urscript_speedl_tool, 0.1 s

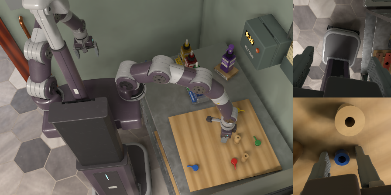R 283 1485 704, 0 100 0, -16 0 -99, 45. L -424 1293 1131, 0 100 0, 100 0 9, 94. Base. Camera 1511, -7 84 54, 100 8 0

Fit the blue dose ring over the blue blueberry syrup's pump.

speedl(in_tool([-0.001, -0.006, 0.012, 0.00, 0.00, 0.00]), a=5) # right
rq_move(133) # right
speedl(in_tool([0.000, 0.000, 0.000, 0.00, 0.00, 0.00]), a=5) # left
rq_move(0) # left
set_base([0.000, 0.000, 0.00])
